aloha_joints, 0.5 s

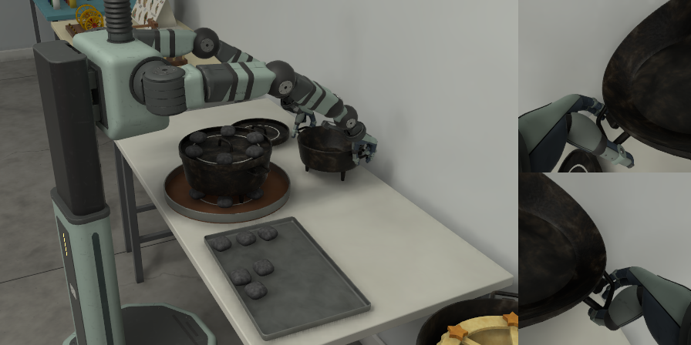R joints 92 7 14 42 6 -12 -18, 714 -213 833, 2 0 -100, 100 7 2, 30, tips 12 19 103, 19 70 104, 4 54 103, -9 36 47. L joints 94 -16 8 43 19 -13 8, 690 55 838, 0 0 -100, -100 -8 0, 64, tips 13 7 104, 20 -69 105, 5 -69 105, -9 -33 55. Torso joints 757. Base. Camera -483 -1459 1675, 49 74 -46, 84 -55 0
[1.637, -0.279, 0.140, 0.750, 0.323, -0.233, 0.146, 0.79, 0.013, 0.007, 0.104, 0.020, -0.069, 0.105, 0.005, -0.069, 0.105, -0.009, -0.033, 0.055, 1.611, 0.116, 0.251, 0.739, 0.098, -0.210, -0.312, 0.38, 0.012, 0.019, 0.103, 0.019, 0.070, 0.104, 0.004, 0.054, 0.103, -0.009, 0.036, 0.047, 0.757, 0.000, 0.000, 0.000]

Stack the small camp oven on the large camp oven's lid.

[1.635, -0.278, 0.141, 0.749, 0.323, -0.233, 0.146, 0.07, 0.015, -0.036, 0.101, 0.019, -0.050, 0.102, 0.004, -0.051, 0.100, -0.009, -0.033, 0.052, 1.606, 0.106, 0.249, 0.720, 0.109, -0.232, -0.307, 0.19, 0.019, 0.045, 0.096, 0.017, 0.046, 0.101, 0.004, 0.053, 0.102, -0.009, 0.035, 0.047, 0.757, 0.000, 0.000, 0.000]
